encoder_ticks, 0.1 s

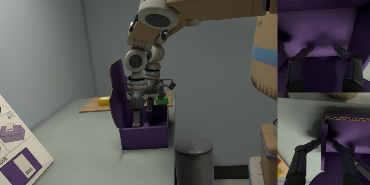R joints 96 -5 -113 65 -66 6 60, 466 -59 21, 14 2 -99, -21 98 -1, 5, tips 0 -12 145, 0 9 144. L joints 98 -7 -120 62 -64 15 84, 463 73 18, 7 1 -100, -20 98 -1, 56, tips 0 36 146, 0 -36 146. Torso joints 443. Base. Camera 175 809 344, 34 -91 -24, -94 -32 -11
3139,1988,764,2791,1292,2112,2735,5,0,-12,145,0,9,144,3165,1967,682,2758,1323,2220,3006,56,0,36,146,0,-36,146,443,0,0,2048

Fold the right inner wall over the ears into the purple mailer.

3142,1991,766,2793,1290,2113,2735,0,0,-1,140,0,0,140,3156,1962,676,2751,1326,2215,3009,63,0,38,146,0,-42,148,443,0,0,2048
